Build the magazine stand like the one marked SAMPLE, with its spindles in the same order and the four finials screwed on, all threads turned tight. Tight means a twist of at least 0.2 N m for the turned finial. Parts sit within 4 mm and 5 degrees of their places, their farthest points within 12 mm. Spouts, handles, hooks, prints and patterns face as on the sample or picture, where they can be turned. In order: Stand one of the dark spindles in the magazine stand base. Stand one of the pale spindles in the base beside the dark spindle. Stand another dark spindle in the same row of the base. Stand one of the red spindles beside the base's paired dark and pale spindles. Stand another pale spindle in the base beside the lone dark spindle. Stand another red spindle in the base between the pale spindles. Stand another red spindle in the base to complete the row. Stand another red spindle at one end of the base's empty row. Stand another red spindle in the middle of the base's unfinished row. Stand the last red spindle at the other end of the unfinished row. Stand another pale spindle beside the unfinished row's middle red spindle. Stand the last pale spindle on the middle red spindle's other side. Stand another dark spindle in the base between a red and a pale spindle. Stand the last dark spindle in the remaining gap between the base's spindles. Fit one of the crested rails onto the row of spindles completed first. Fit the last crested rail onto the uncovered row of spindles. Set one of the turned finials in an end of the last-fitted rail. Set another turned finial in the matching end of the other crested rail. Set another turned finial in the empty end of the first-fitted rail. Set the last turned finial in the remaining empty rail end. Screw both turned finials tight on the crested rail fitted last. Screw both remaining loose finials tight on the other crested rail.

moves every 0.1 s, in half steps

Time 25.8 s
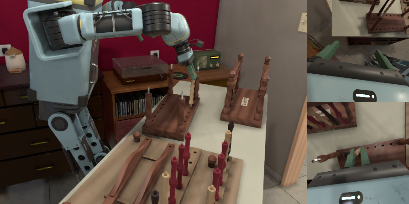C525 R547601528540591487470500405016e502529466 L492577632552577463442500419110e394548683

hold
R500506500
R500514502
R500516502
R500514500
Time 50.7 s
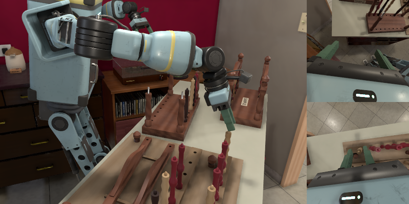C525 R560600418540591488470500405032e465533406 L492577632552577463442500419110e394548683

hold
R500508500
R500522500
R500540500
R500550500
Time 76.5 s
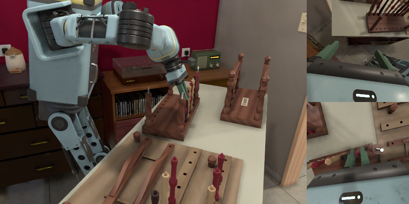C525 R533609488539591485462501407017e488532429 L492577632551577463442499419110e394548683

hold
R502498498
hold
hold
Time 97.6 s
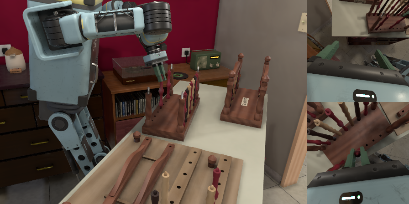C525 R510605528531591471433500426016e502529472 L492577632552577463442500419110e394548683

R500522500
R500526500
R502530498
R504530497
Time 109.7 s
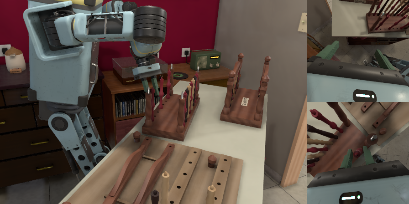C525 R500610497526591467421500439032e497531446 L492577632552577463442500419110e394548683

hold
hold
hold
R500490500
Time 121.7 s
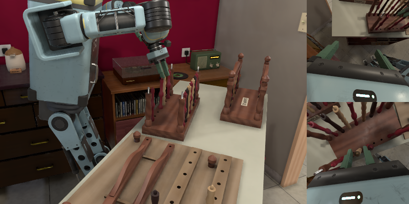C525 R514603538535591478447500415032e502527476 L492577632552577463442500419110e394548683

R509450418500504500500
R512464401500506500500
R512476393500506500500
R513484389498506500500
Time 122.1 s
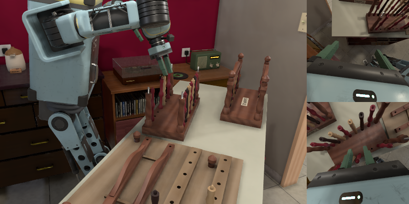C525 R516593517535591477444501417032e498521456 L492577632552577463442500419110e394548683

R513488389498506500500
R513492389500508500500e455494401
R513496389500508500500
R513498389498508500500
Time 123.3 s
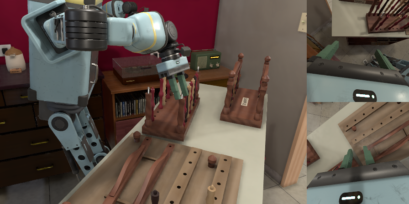C525 R524590449531591473433500426032e459529403 L492577632552577462442500419110e394548683

R513494389500506500500
R513492389498506498500
R511492389498508498500
R511490389500508500500
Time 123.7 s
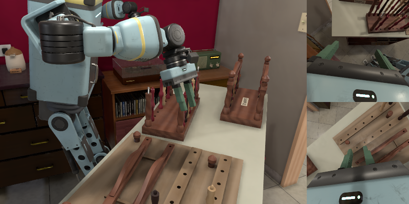C525 R527589425530591471429500429032e447534397 L492577632552577463442500419110e394548683

R511492389500508500500
R512492391500506500500
R512494391498506500500
R513496389498508500500
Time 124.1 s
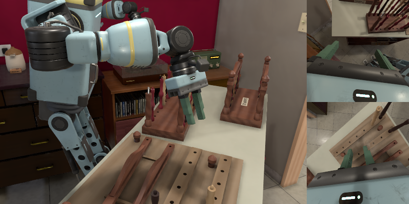C525 R530587399528591470425500433032e441537395 L492577632552577463442500419110e394548683

R511498389500508498500
R512502391500506498500
R512510393500506500500e513490503
R513520395498506500500
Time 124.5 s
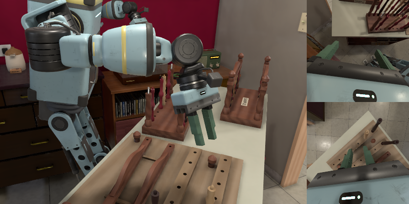C525 R533588375526591469422501437032e442536396 L492577632552577463442500419110e394548683

R512528401498504498500
R509544425
R506550452500502498500
R506544478
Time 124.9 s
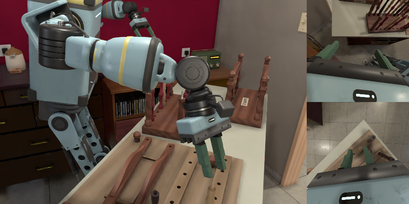C525 R535596358526591468421501439032e447536397 L492577632552577463442500419110e394548683

R503530493
R500514502
hold
R500502500
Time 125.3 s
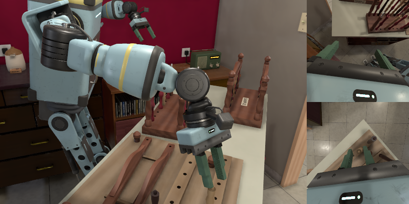C525 R535600358526591468420501439032e448537398 L492577632552577463442500419110e394548683

hold
R500502500
R500510500
R500520500
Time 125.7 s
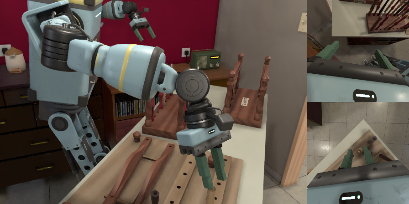C525 R535601357526591467421501439032e448537398 L492577632552577463442500419110e394548683

R500538500
R500548500
R498544500
R500528500
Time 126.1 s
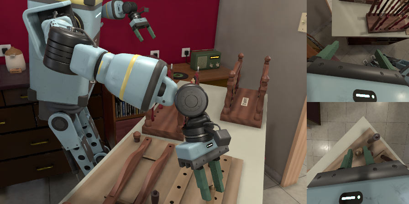C525 R535610357526591468420501439032e450539398 L492577632552577463442500419110e394548683

R500514500
hold
hold
R500498500498500500468
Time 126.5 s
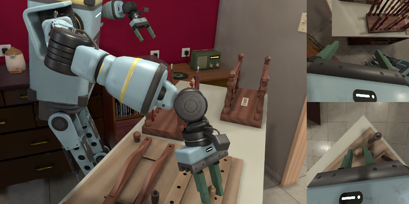C525 R535611357526591468420501439032e451540398 L492577632552577463442500419110e394548683

hold
R500500500
hold
hold
hold
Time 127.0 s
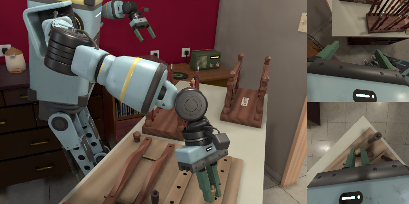C525 R535611357526591467420501439016e450540398 L492577632552577463442500419110e394548683

R500492500
R500478502
R501460504
R499446513
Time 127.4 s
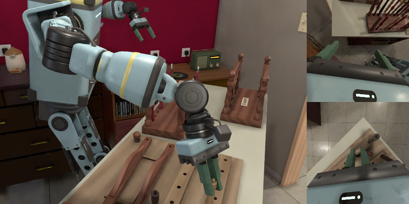C525 R535605358526591467421500439016e449539398 L492577632552577463442500419110e394548683

R493442536502500502500
R489446564502498502500
R487456584500496500500
R486468597500494500500
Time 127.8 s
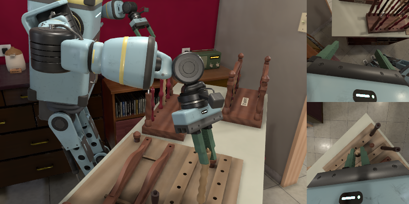C525 R532594372527591467422501438016e442538396 L492577632552577463442500419110e394548683

R483480606500492500500
R484486608500492500500
R484494608500494502500
R484496608502494502500
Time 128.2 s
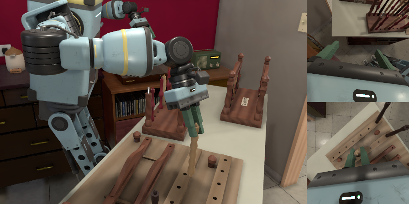C525 R529592395528591468425500434016e439538395 L492577632552577463442500419110e394548683

R484498608502492502500
R482498608500492500500
R482500608500492500500e526484507
R484500608500492502500
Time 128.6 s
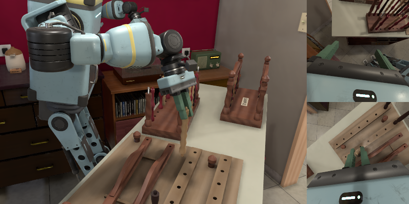C525 R525591418530591470429500429016e442537396 L492577632552577463442500419110e394548683

R484498608500492502500
R482500610502492500500
R482496608502494500500
R484494608500494500500
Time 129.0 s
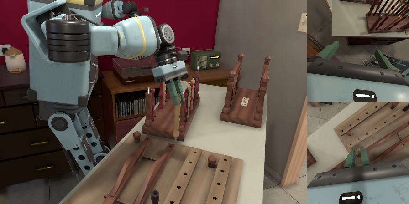C525 R521590441531591472433500426016e451533399 L492577632552577463442500419110e394548683

R484494608500492500500e567468537
R484494610500492500500
R482492608500492502500
R482494608500492502500
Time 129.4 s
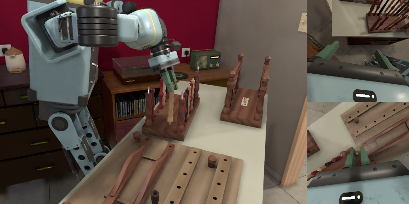C525 R518589461533591473437500423016e467527408 L492577632552577463442500419110e394548683

R482494608502492500500e573472566
R482494608500492500500e573470577
R482494610500492500500e573478585
R482498610500492500500e568482592
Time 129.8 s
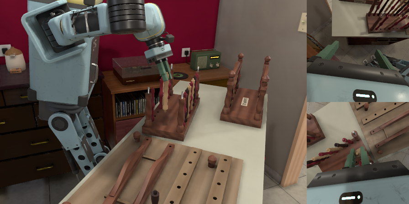C525 R513588487534591475442500419016e483521425 L492577632551577463442500419110e394548683

R480506608502494500500e561488596
R479510606502494500500e554494599
R481522602500494500500e550504602
R481534594500494500500e543514599
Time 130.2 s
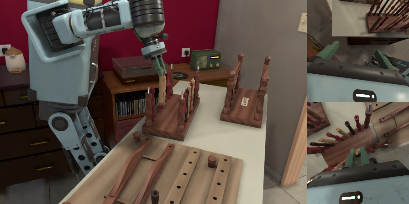C525 R509590507535590476445500417016e495520447 L492577632552577463442500419110e394548683

R486544570
R491548545
R496542521
R499528506500498500500
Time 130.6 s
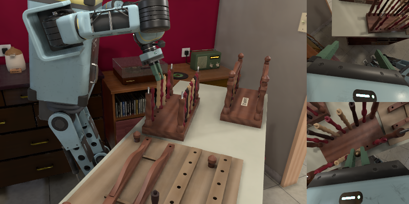C525 R507600518536591477446500416016e500525459 L492577632552577463442500419110e394548683

R500514500
hold
hold
hold
R500506498502500500500
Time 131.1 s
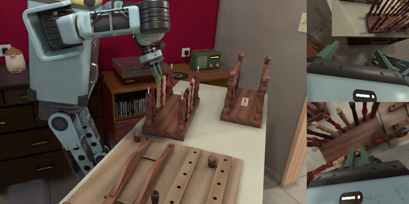C525 R507601518536591477447500415016e500526460 L492577632552577463442500419110e394548683

R498512498
R498516498
R500514500
R500514500
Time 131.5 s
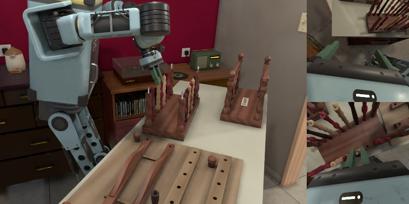C525 R507604518536591478447501415016e501528459 L492577632552577463442500419110e394548683

R500516500
R500522500
R502528500
R502530498
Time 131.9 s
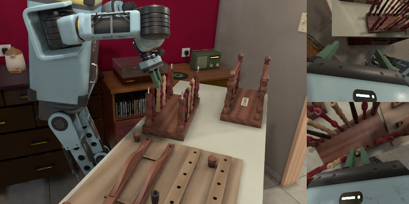C525 R507609518536591478447500415016e501531460 L492577632552577463442500419110e394548683

R504528497
R504524497
hold
hold
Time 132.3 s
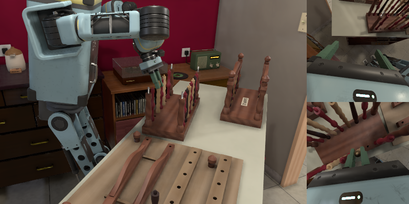C525 R507609518536591478447501415016e501531460 L492577632552577463442500419110e394548683

hold
R502514498
R500504500500500502516
R500502500
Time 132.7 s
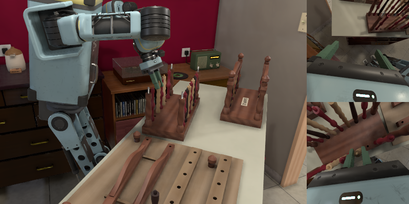C525 R507609518536591478447500415022e501532460 L492577632551577463442499419110e394548683

hold
hold
hold
hold
hold
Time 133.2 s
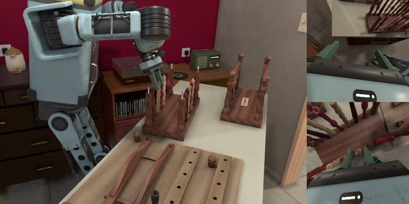C525 R507609518535591478447500415032e501531460 L492577632552577463442500419110e394548683

R500492500
R500478498
R500460492
R502448479
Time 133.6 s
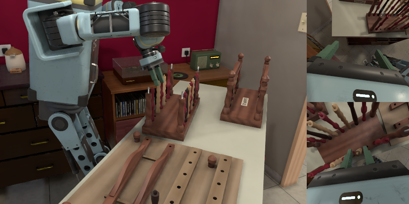C525 R507603517536591478447500415032e500529458 L492577632552577463442500419110e394548683

R506446452500502500500
R509452425500504500500
R510462404500506500500e455474401
R511472396500506500500e445482395
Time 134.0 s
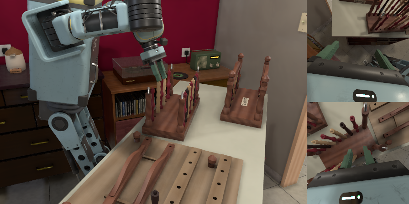C525 R509593500535591477444501417032e494522442 L492577632552577463442500419110e394548683

R510482394500506500500e439494394
R508488392498508502500
R508490390498508500500
R505494389500508500500
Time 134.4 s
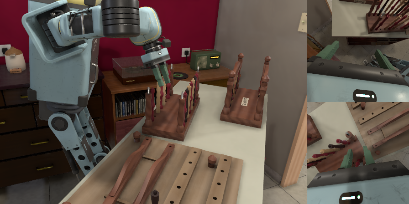C525 R511591480534591476441501420032e479523420 L492577632552577463442500419110e394548683

R503498389500508500500
R502498391498508500500
R502498391498508500500e407526438
R501498389500508500500
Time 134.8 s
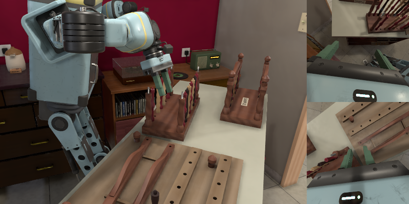C525 R511590457532591474436501423032e459529403 L492577632552577463442500419110e394548683

R499496390500506500500
R495498391498508500500
R495494391498508498500
R495494391500508500500
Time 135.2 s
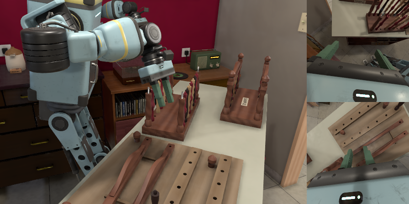C525 R511589433531591472432501427032e439537395 L492577632552577463442500419110e394548683

R493492391500508500500
R492492393500506500500
R490492394498506500500e442532498
R490492392498508500500e451530500
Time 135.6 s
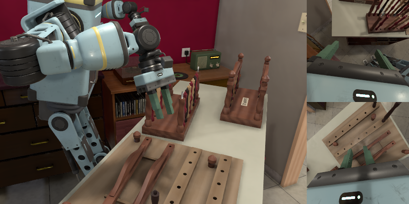C525 R509587407529591471428501430032e424544393 L492577632551577463442500419110e394548683

R490492392500508500500e459526500
R488492392500508498500e465520501
R488498392498508500500e474516501
R488498392498508500500e482512502
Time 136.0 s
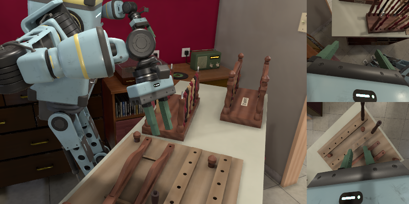C525 R506586384528591469424501435032e417549393 L492577632552577463442500419110e394548683

R488504394500506500500e488508501
R488510394500506500500e492504502
R491522398498506500500e498502498
R492534406498506500500
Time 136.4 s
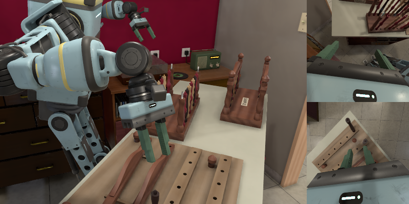C525 R504590362526591468421501438032e415550393 L492577632552577463442500419110e394548683

R495542427
R496552454
R500542480
R501528494
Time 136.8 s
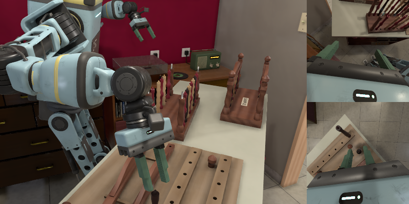C525 R503598353526591468421501439032e416549393 L492577632552577463442500419110e394548683

R500514500
hold
hold
R500510500
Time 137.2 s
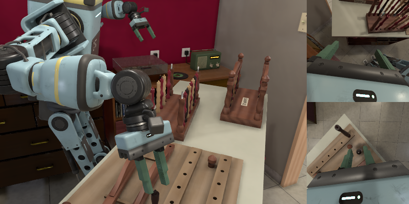C525 R503600353526591467421501439032e416549393 L492577632552577463442500419110e394548683

R500522500
R500538500
R500548500e502504498
R500542500500502498500e502506500
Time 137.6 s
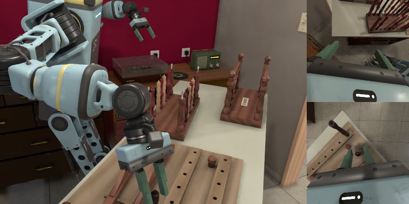C525 R503609353526591467421501439032e416549393 L492577632551577463442500419110e394548683

R500528500e500502498
R500512502e500500498
R500504502e500502500
hold
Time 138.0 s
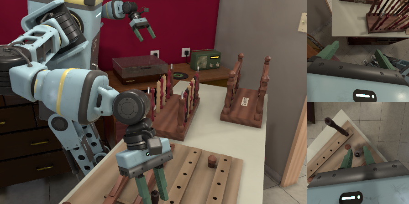C525 R503611353526591467420501440032e417550393 L492577632552577463442500419110e394548683

R500500500500500500468
hold
hold
hold
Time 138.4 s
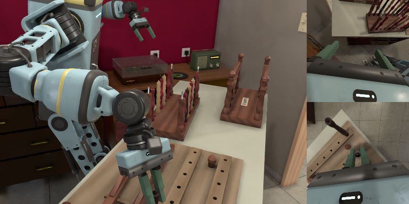C525 R503611353526591467420501440016e417550393 L492577632552577463442500419110e394549683

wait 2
R500490500
R500478500
R503460504
R507446513
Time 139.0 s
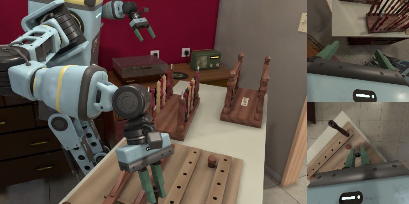C525 R504606353526591467420501440016e416550393 L492577632552577463442500419110e394549683

R516442539500498502500
R524448566500496500500
R527460588500492500500e508498498
R521474602500490500500e508500498
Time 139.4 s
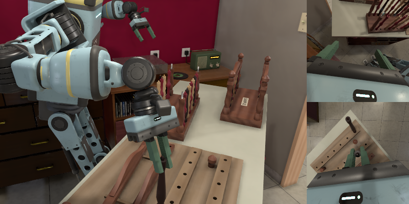C525 R507596363527591467422501438016e417548393 L492577632552577463442500419110e394549683

R514486607500490500500e506500501
R509492611500490500500e506498499
R503500612500488502500e508498500
R499504613502486502500
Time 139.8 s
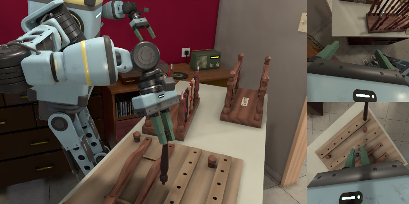C525 R510593390529591469427500431016e419548393 L492577632552577463442500419110e394548683

R497508611502488500500
R497508611502488500500
R499508611500488500500
R501506612500488500500
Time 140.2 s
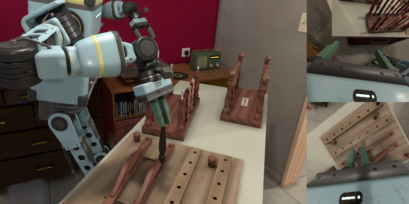C525 R509595413532591472434501425016e424545393 L492577632552577463442500419110e394548683

R501506612500488502500
R503506612502488502500
R507506611502488500500e583460515
R511504612500488500500e595454525
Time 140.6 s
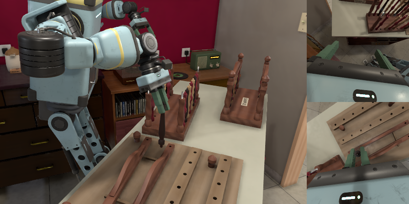C525 R509596437534591476441501420016e439538395 L492577632552577463442500419110e394548683

R517498611500488500500e604450537
R520500612500486502500e608456549
R525496611502486500500e604458558
R529494610502488500500
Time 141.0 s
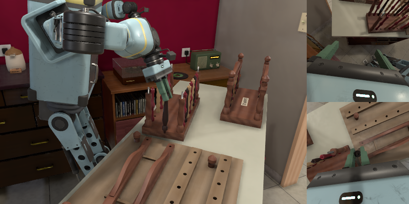C525 R514596461536591479449500414016e462528405 L492577632551577463442500419110e394548683

R533490610500488500500
R535490607500488500500
R535490607502488500500
R536488605502488500500e568478588
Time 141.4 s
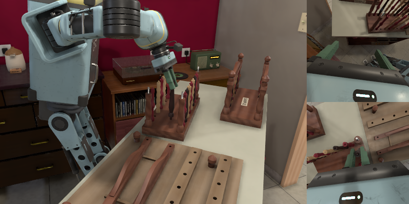C525 R521594484537591482456500410016e481523423 L492577632552577463442500419110e394548683

R536486605500488500500e560478592
R535484607500488498500e554486591
R531486608502488500500e546492591
R527490609502486500500e540494592
